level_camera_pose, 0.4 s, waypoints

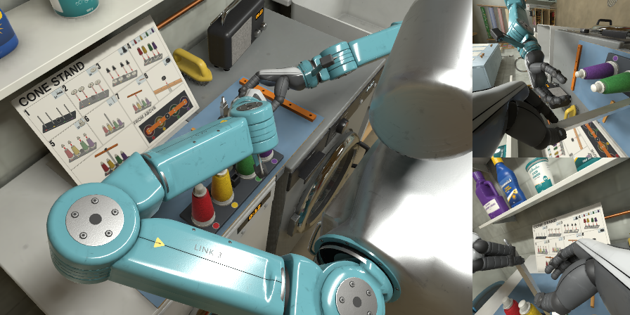R 35 626 611, -53 42 -74, -82 -3 57, 35, tips 15 22 124, 22 72 125, 4 72 125. L -20 587 564, -59 67 44, -60 0 -80, 4, tips 17 -32 125, 16 -58 125, 7 -45 62. Base. Camera 859, 0 79 61, 100 0 0
R509656403447542426418497557035t500500500i500500500m500500500 L495647391441567544440500420004t500500500i500500500m500500500 B500500500

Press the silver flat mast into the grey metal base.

R505657397442534426421500561036t500500501i500500501 L499647388442568545439501421000t501486496i502512496m500500501
